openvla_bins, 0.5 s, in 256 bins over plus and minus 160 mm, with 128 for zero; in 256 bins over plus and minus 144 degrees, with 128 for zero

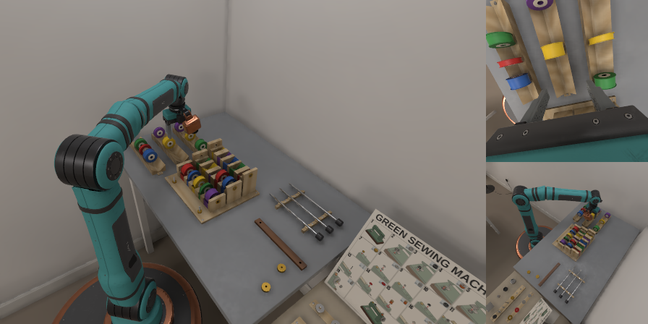R -287 -129 1267, -10 75 65, 79 -33 51, 72. Camera 811, 6 -79 -61

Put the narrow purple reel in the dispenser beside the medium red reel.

69 95 183 129 127 129 167
